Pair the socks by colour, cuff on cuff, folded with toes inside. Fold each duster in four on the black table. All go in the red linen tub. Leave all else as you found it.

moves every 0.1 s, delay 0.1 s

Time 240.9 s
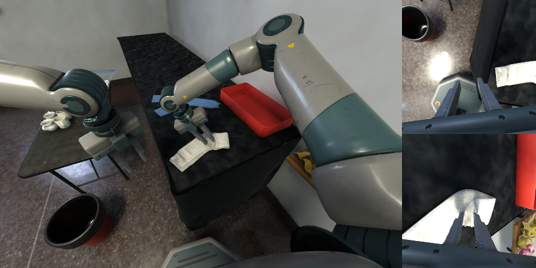C546 R510624358553585503585447505026e548525350 L448603314505600506568492573043e367512285 E486546

R485484498500500503500
R483480498500500503504
R484476498500500503500
R487474498500500504503
R495473499500500507500
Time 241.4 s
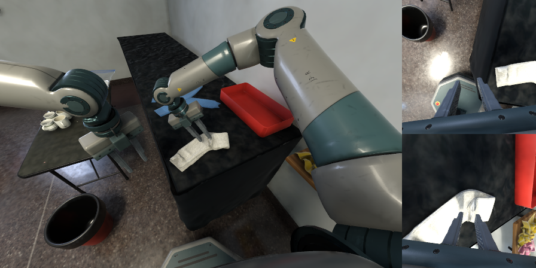C546 R504617357550587503587450505034e547522349 L448603314505600506568492573043e367512285 E486546

R503473500499500511503
R513473501499500514500e547483496
R520473503499500515503e557484494
R525474505499500515500e562487492
R527477508499500515505
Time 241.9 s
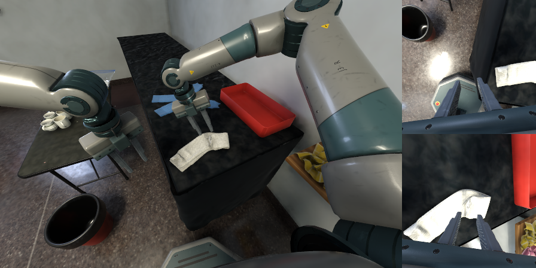C546 R506607358536593502593464505039e559515348 L448603314505600506568492573043e367512285 E486546

R527482512499500514500
R528485515499500512504
R528488518499500510500
R530489520499500509504
R532491522499500509500
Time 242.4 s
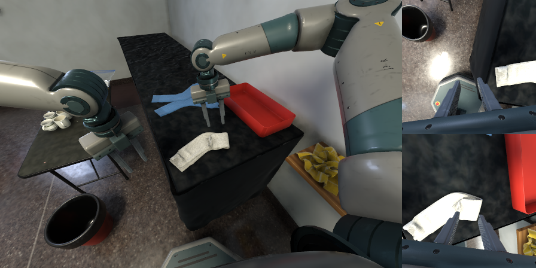C546 R516601363520598501598480506048e582514344 L447603314505600506568492573043e366512285 E486546

R534492524500500509504e544509487
R535493527500500509500
R536493529500500509504
R538495532500500509500
R537496533500500508500
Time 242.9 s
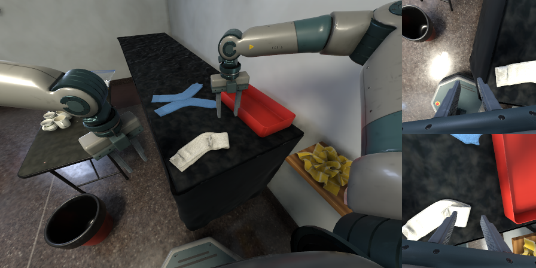C546 R530598374507600500600493506060e600518339 L447602314505600506568492573043e366512285 E486546

R528498525500500506500
hold
hold
hold
hold
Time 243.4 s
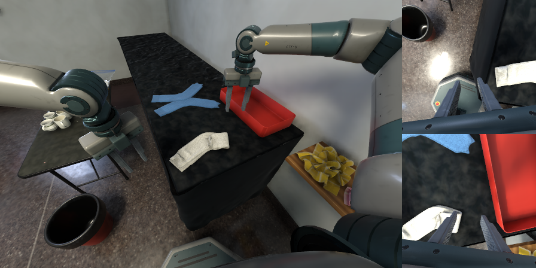C546 R538598381500600500600500506060e609522335 L447602314505600506568492573043e366512285 E486546

hold
R505495508500500500503 L517508510
R509491516500500500505 L533518520
R513488524e495497502 L546525528e545511548
R516488527 L550528531e549513548
R516487527 L547527529e547515543
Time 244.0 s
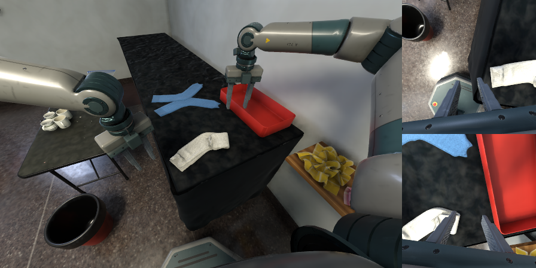C546 R540596385500600500600500506065e609522335 L455607319505600505568493573043e374514293 E486546

R515486527501500500505 L542526525501500499503e541517536
R515486527 L536524522
R515487527 L530523518
R515487527 L523522514
R515487527500500500505 L516521509
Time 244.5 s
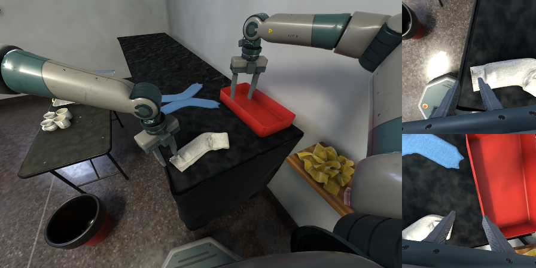C546 R546591396500600500600500506070e607521336 L471617329505600505568493573046e390520307 E486546

R515486527 L509520505
R514486527 L504520502
R514486527 L501520500
R515487527501501499505 L500519499
R515487527 L500515499
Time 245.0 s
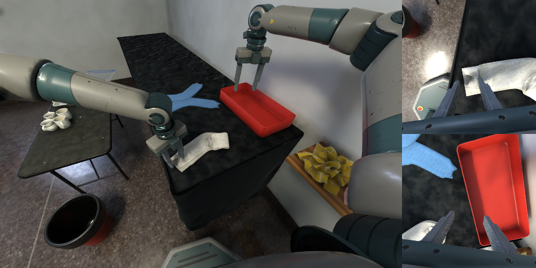C546 R552586407499600499600501506075e603521338 L475625332506600506568492573046e394526311 E486546

R514488526 L500511499
R511490518
hold
R502496503 L499502499
hold
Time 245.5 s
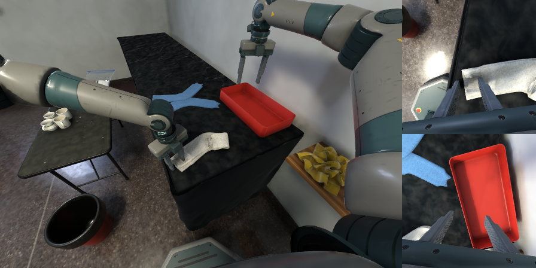C546 R557583416500600500600500505080e598521341 L475629332506600506568492573046e395529312 E486546

hold
L499502499500500500494
hold
L500502500
hold
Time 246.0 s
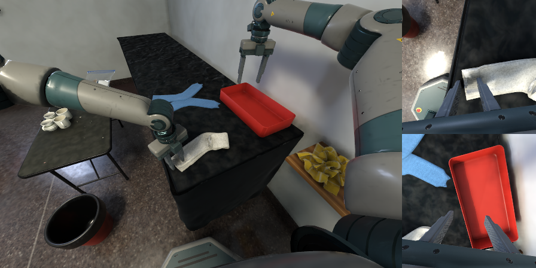C546 R558582416500600500600500505080e597521341 L475630332506600506568492573040e395529312 E486546

L500502499500500500494
L501502500
L501501500500500500494
L502501501
L502501501500500500492
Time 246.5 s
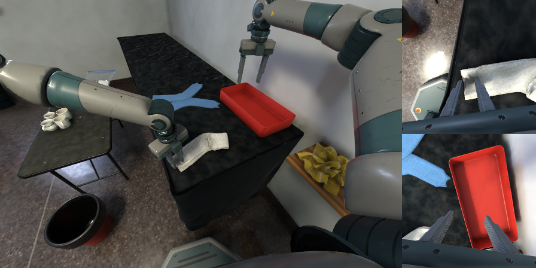C546 R558582416500600500600500505080e597521341 L476630332506600506568492573029e395529312 E486546

L502501502
L502502502500500500494
L503502503
L503502502500500501494
L503502503
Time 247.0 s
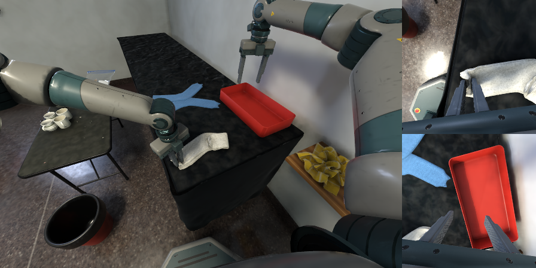C546 R558582416500600500600500505080e597521341 L477629334506600506568491573011e396529313 E486546

L503502503500500500496
L503502503500500500500
L503502503
hold
hold
